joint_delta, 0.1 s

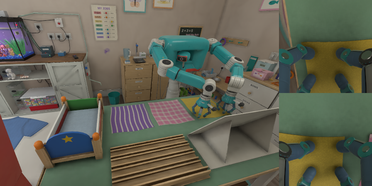R joints 73 24 -71 60 -103 81 4, 555 -116 7, -1 0 -100, -71 -71 1, 43, tips 0 -28 123, 29 0 123, 0 29 123, -28 0 123. L joints 74 16 -67 52 -108 83 3, 561 76 13, 1 0 -100, 70 -71 0, 44, tips 0 28 123, 29 0 123, 0 -29 123, -29 0 123. Torso joints 393. Base. Camera 1100 -691 546, -84 23 -50, 25 97 3

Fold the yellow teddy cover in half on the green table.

R499500500499500499499501t500500500i500500500m500500500r500500500 L498499499499499498500501t500500499i500500500m500500500r499500499 B500500500
